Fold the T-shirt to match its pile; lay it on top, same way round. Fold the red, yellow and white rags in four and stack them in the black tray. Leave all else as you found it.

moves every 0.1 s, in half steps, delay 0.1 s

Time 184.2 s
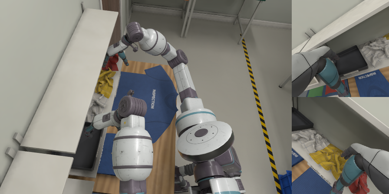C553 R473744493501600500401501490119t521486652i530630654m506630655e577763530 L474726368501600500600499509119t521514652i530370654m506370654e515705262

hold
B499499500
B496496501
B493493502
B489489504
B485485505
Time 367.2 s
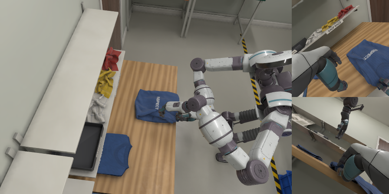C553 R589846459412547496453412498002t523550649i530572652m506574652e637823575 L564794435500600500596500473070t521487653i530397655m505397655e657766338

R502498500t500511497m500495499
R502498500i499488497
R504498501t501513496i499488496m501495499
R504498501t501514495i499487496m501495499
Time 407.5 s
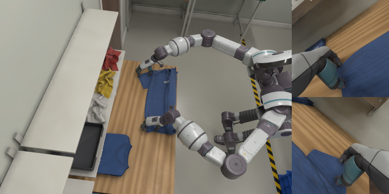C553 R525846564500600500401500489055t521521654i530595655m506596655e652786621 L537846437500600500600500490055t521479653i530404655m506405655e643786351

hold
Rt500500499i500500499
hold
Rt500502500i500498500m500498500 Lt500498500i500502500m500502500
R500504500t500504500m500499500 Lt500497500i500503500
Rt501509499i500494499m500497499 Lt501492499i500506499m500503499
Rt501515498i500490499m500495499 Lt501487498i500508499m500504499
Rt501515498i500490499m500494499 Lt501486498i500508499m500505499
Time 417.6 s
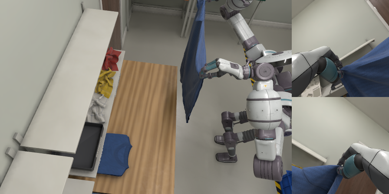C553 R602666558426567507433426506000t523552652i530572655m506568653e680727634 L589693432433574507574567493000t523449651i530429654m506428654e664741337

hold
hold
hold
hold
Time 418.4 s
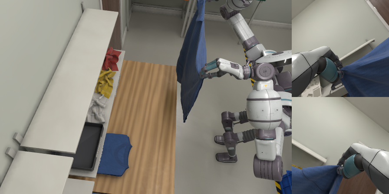C553 R601666558426567507433426506000t523552652i530572655m506568653e680727635 L589693432433574506574567493000t523449651i530429654m506428654e664741337

hold
hold
hold
hold
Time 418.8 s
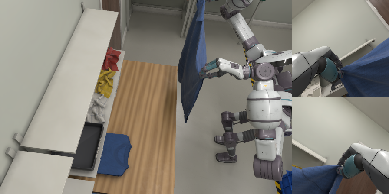C553 R601666558426567507433426506000t523552652i530572655m506568653e680727635 L589693432433574506574567493000t523449651i530429654m506428654e664741337

R504508499 L504510499500500498500
R509520498498500498500 L508522500499500496500
R513536499499500494500 L513534499499500494500e515508487
R516546500500500492500 L515546497500500492500e518512485
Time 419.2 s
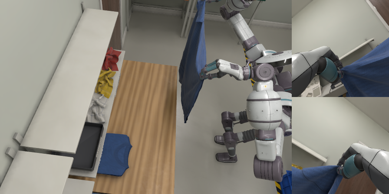C553 R602668557427567507433426506000t523552652i530572655m506568653e680728635 L590696432434575506575566493000t523449651i530429654m506428654e664742337

R519556498498500489500 L519556496498500489500e520516482
R521564497498500489500 L521564497498502489500
R519568498499500487500 L519568498498500489500
R515568499499500487500e517520516 L515570499499500487500
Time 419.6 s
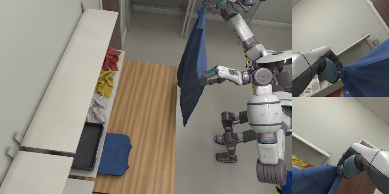C553 R607680557431572507428431507000t523552652i530572655m506568653e683733639 L594708432439579506579561492000t523449651i530429654m506428654e669746333

R508568500499500487500e517520516 L509568498499500487500
R506568499499500487500e513524515 L504568499499500487500
R500570500499500487500e508524510 L502570500499500487500
R498570502499500485500e510524512 L498572500499500487500
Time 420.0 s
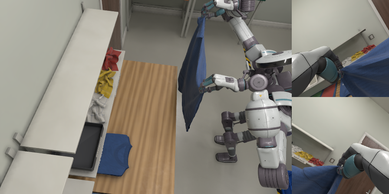C553 R609697557438578506422438508000t523552652i530572655m506568653e687740643 L597725431447585505584553492001t523450651i530429654m506428654e673752329

R498572500499500485500e506524510 L496574499499500487500
R498572500497500487500e508526510 L496576499499500487500
R496574499497500487500m500495498e512524511 L498576502498500489500
R496572501499500485500e508524510 L498574502498500489500
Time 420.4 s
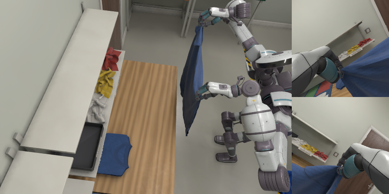C553 R609714557446584505416446509000t523552652i530572655m506568653e689745646 L596742431455589504589545491001t523450651i530429654m506428654e676756327

R498570502499500485500e506526510 L498572500500500490500
R496568501498500489500e510526510 L496570499500500490500
R496566499498500491500 L496564499500500492500
R496562501500500492500 L496556501
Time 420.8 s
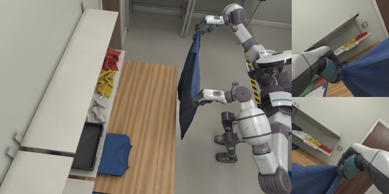C553 R609727557453588505412453509000t523552652i530572655m506568653e690749647 L596756431461592504591539491001t523450651i530429654m506428654e678760326

R487560503500500492500 L491552502499500496500
R477554503499500494500 L481548502
R462552504499500496500 L470544504
R452550506499500496500e492520498 L462542504500500498500
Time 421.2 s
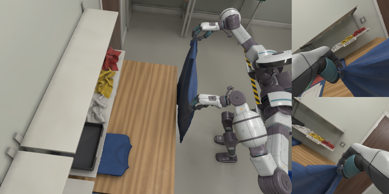C553 R606741557458591504410458509000t523552652i530572655m506567653e691755648 L594767432464593503593536491001t523450651i530429654m506428654e679763325

R443550506499500496500e488518497 L456540504e484508507
R437546506e485520495 L452538506500502498500e484504509
R435546508500498498500 L450534505
R435548508 L450536505500500498500
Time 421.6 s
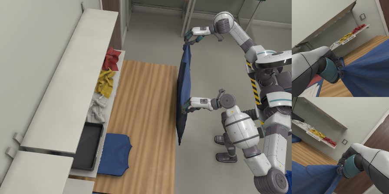C553 R593753558461592504408461509000t523552652i530572655m506567653e687761647 L584777433466594504593535490001t523450651i530429654m506428654e674766327

R437548508500500498500 L452538506
R441548507 L454536506
R445548506498500500500e487522495 L458538505
R447548507e487516493 L460536503
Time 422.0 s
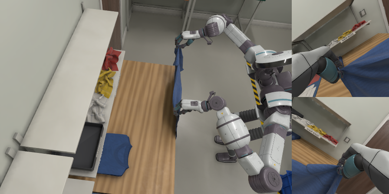C553 R579764560463593504408463509000t523552652i530572655m506567653e683766646 L573785434467594504594534491000t523450651i530429654m506428654e669769330

R450548505500500500500 L462538504500500502500
R450550505 L462538504
R448550505500500500500 L462538506e483508511
R448550505 L460536503e486504509
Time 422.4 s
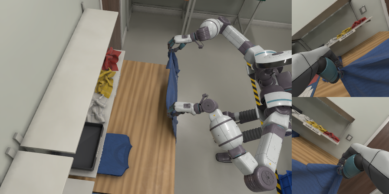C553 R570773561464593504407464509000t523552652i530571655m506567653e680769644 L566793434466594503594534491000t523450651i530429654m506428654e666771331

R449548507500500500500 L462536504
R449548507 L462538504502500502500
R448550505500500500500 L462538506
R448550505 L460536503499500504500
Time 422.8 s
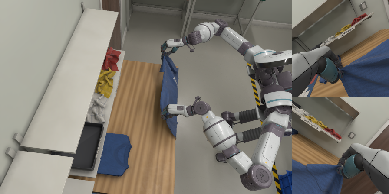C553 R557785562465594504407465509000t523552652i530571655m506567653e675775641 L556802435466594504593534491000t523450651i530429654m506428654e662774334

R448548505500500500500 L460536503
R449548507e479516485 L462536504
R450548505e479516485 L462534504502500502500
R447548507e481520485 L462534504
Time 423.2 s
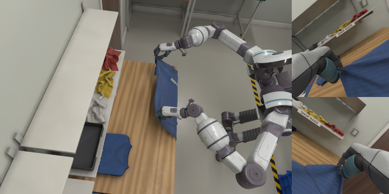C553 R546796563466594504406466509000t523552652i530571655m506567653e670779637 L548810436465594503593535491000t523450651i530429654m506428654e657778337

R447548507e479522483 L462534504
R448548505498500500500e476520480 L462534504500500502500
R448548505e478522481 L462534506501500504500
R446546504e476520478 L462532506
